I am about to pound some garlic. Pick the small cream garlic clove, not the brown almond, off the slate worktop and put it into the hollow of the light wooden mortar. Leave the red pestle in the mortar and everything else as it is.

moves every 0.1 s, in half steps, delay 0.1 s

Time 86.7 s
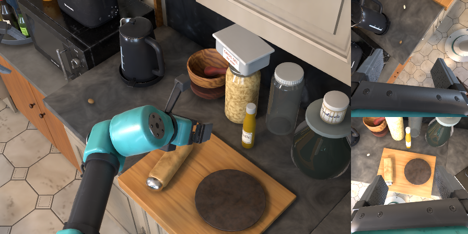C549 R488691411544567560587487452094 L368697485555582518468540415094

hold
R497506507500502500500
R492514518500504500500
R486528537502510501500
R477544558504516502500
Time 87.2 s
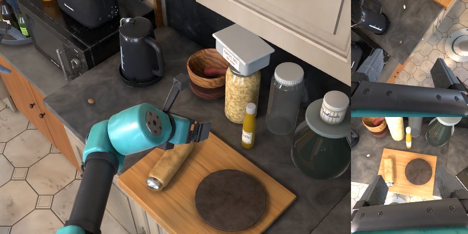C549 R487695415546567559585487448094 L368697485555582518468541415094

R471556572504520502500
R469560576504522502494
R469562576504522502500
R468562578504522502492
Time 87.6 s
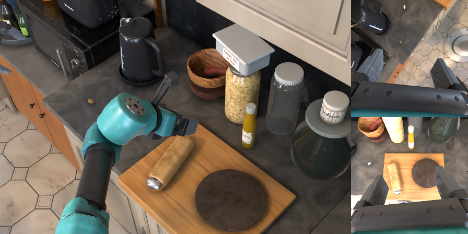C549 R480709434556566551573489433084 L368697485555582518468541415094

R468564578504522502500
R470562574504522502496
R469564576504520500500
R469564576503520499497
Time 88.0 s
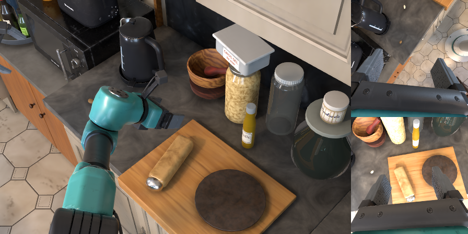C549 R474721449563564544563491423080 L368697485555582518468541415094

R470564574503522499500
R470564574504522500496
R470566574505520498500
R470566574503520497497
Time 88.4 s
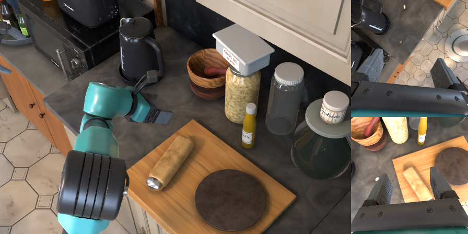C549 R467735466570563535549493413073 L368697485555582518468541415094

R470566574503522497500
R471564572505522498496
R469566572505520498500
R470566570503520497496
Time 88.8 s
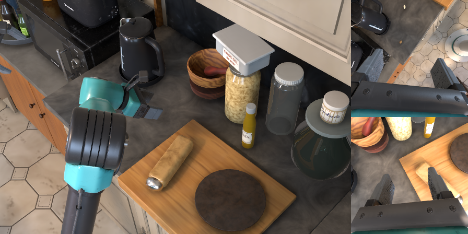C549 R461750482576560525534495406066 L368697485555582518468541415094

R470568570503520497500
R470568570503520499500
R469568572503520499500
R469568572503522497500
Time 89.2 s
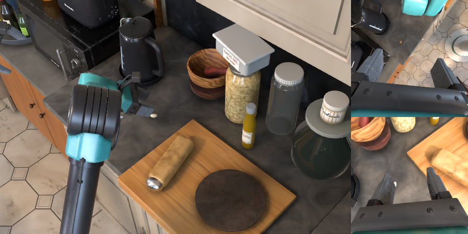C549 R453767500580559512517497401062 L368697485555582518468541415094

R471564566505520498500
R473558558505516498500
R479542543503512499500
R487528529501508498500
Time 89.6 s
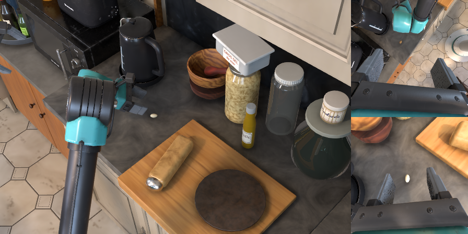C549 R448777510582557504506500400062 L368697485555582518468541415094

R494514515
R497506507
hold
hold
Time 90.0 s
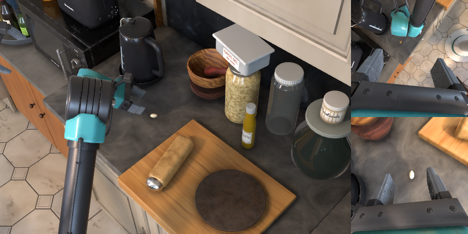C549 R448779513582557503504500400062 L368697485555582518468541415094

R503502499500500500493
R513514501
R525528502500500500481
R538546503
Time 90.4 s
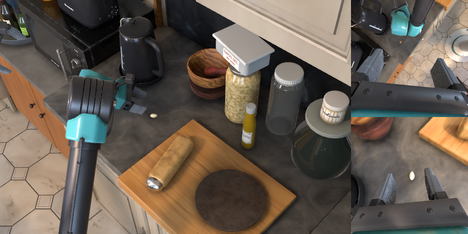C549 R450782513582557503504500400047 L368697485555582518468541415094

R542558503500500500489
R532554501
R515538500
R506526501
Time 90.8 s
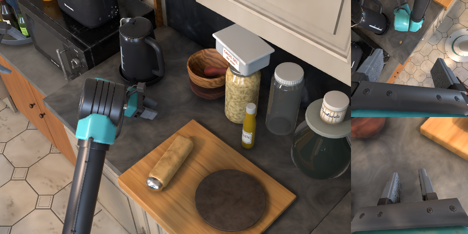C549 R457793513582557503504500400036 L368697485555582518468541415094

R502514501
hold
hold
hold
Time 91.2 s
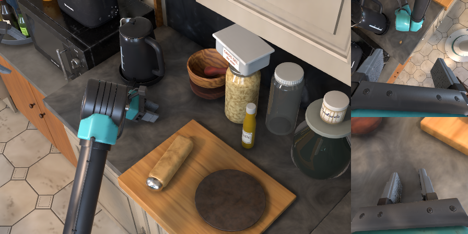C549 R457795513582557503504500400036 L368697485555582518468541415094

R497482501
R488464503500500500517
R461448509
R435446515500500500524
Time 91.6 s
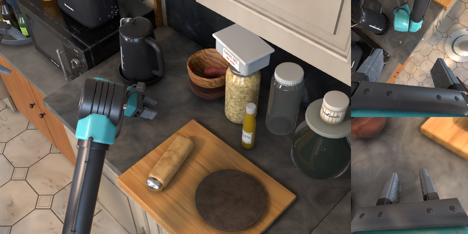C549 R451786515582557503504500400052 L368697485555582518467540415094

R415456520
R410474522
R425488518
R450496511
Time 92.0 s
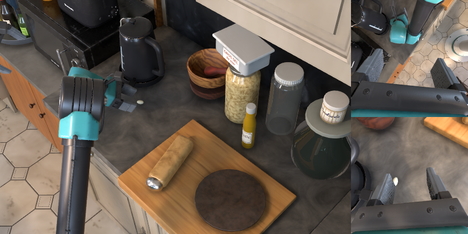C549 R435781518582557503504500400062 L368697485555582518468540415094

R475500507
hold
hold
hold
R510504511501500503485
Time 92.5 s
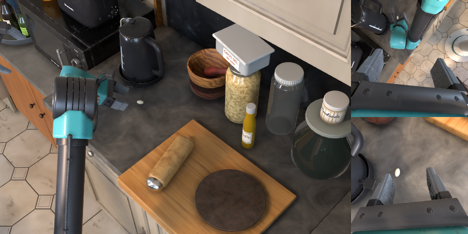C549 R432781519582557503504500400062 L368697485555582518467541415094

R525510524500498504469
R537522536499494506500
R543530542499492508500
R540540539500492511500
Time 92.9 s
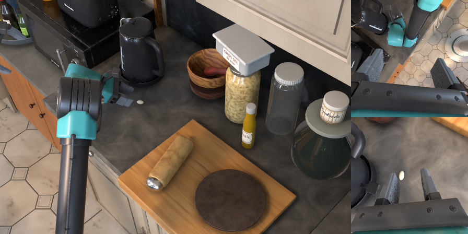C549 R438785525580560505507500400033 L368697485555582518468541415094

R531544529500494511500
R521540516
R512532507
R504520502
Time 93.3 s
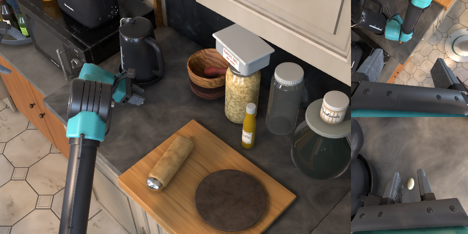C549 R444793530576564507510500400031 L368697485555582518468541415094

R500510500
R500504500
hold
hold
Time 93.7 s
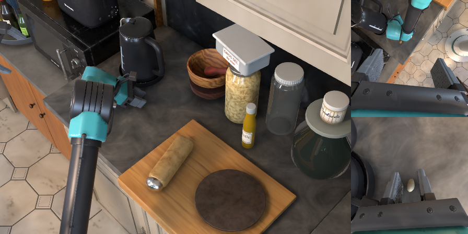C549 R445795531576564508510500400031 L368697485555582518468541415094

R500500500500498500479
hold
R500500500500500500500
hold
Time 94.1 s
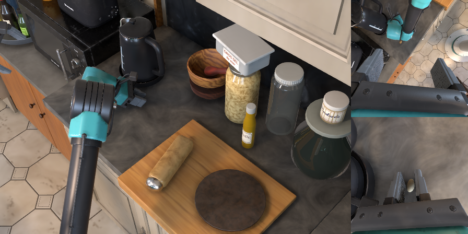C549 R445795531576564508511500401014 L368697485555582518468541415094

hold
hold
R500500500500500500497
R500500500500500500497
R500500500500500500506
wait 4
R501490498
R506478496500498500500
R524454489500492500500
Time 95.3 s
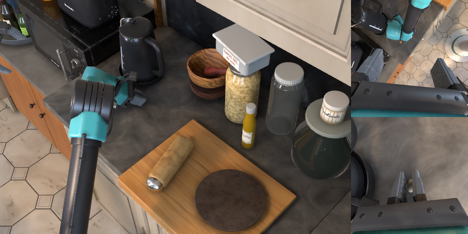C549 R445794530576564508511500401013 L368697485555582518468541415094

R546434480501486498500
R560426476501480498500
R569426476499476497500
R573426483499472497500
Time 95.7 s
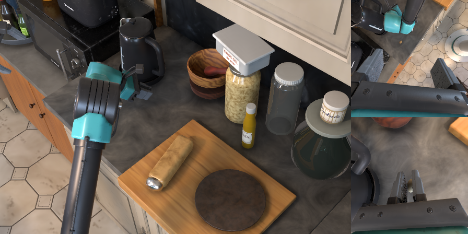C549 R458778526575563519525500403013 L368697485555582518468540415094

R575424493500470500500
R574428506500470500500
R573428517500468500500
R574432530499466502500
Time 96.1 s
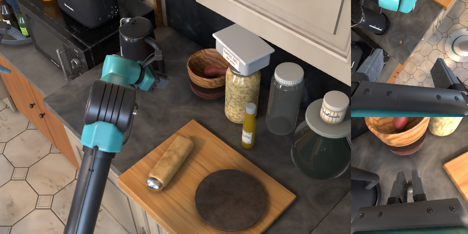C549 R474762526569563536547499412013 L368697485555582518468541415094

R571436542501468503500
R559448550501472503500
R547458553501476503500
R532474542502482501500
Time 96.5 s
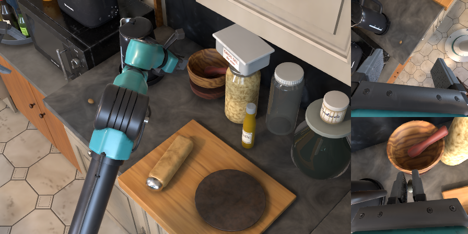C549 R486751535559564548563500423013 L368697485555582518468541415094

R520484528500488500500
hold
hold
R500500500
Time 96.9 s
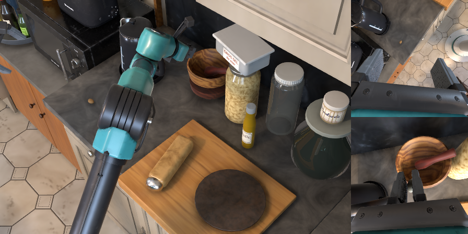C549 R490748540555564553569500428013 L368697485555582518468541415094

hold
R503500503
R514506513
R530514526496498498500
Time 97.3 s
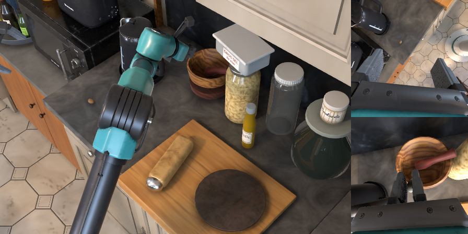C549 R492748541556564553569500428013 L368697485555582518468541415094

R548526540493494497500
R559534550491492496500
R564546548488490497500
R561554540488490497500
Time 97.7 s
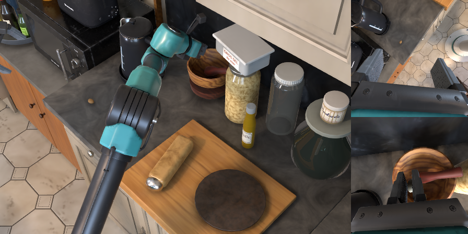C549 R504756550554568551573493432013 L368697485555582518468541415094

R551558524491492496500
R539560510493494497500
R527552503494496498500
R516540498
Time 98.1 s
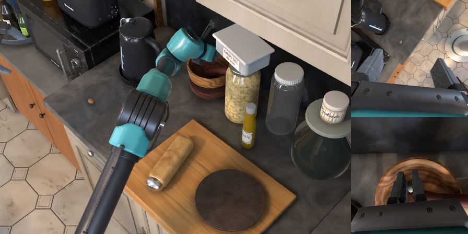C549 R513768554552570549576488436013 L368697485555582518468541415094

R508524497
R503512497
hold
hold
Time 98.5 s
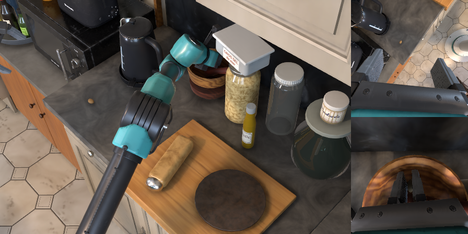C549 R514771553553570549576487436013 L368697485555582518468541415094

hold
R500500500500500500515
R500500500500500500507
hold
hold
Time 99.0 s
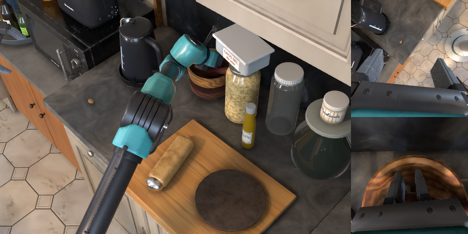C549 R514771553553570549576487436020 L368697485555582518468541415094

R497496501
R497490501
R489474500
R477452499
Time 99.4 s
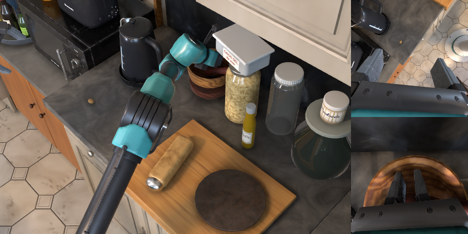C549 R513770553553570549576487436020 L368697485555582518468541415094

R461438490503500499525
R450434479509504500500
R444432469513506499540
R441442461513506499538
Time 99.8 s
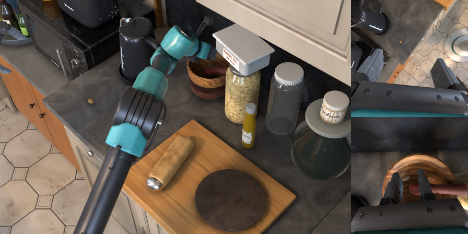C549 R504756550554567551575490434040 L368697485555582518467540415094

R440450452513506499540
R441458446512506498540
R442464442512506498500
R443470440512506498500
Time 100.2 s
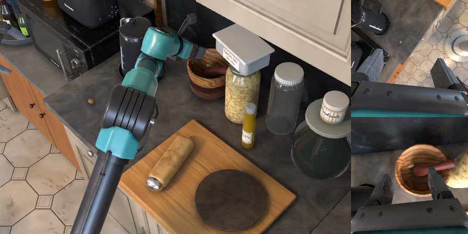C549 R491745539558560555571495430076 L368697485555582518467540415094

R456480446509506500500
R471488461506504501500
R484496478504502500500
hold
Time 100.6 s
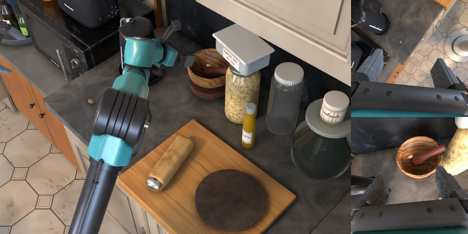C549 R482741529560556557569500428093 L368697485555582518467540415094

hold
hold
hold
hold
